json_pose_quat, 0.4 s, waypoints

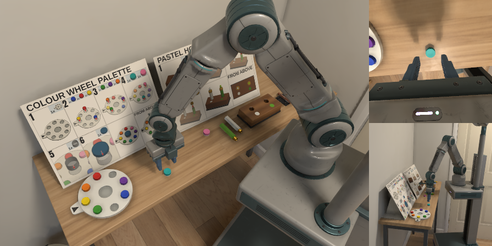R 412 261 63, 1 0 -100, -30 -95 0, 44. Base. Camera -2 668 893, 43 -52 -74, -77 -64 0
{"arm": {"position": [0.412, 0.261, 0.063], "rotation": [0.001, 0.988, -0.152, 0.003], "gripper": 0.044}, "base": [0.000, 0.000, 0.000]}

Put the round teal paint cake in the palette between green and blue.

{"arm": {"position": [0.411, 0.262, 0.021], "rotation": [0.003, 0.988, -0.154, -0.003]}}
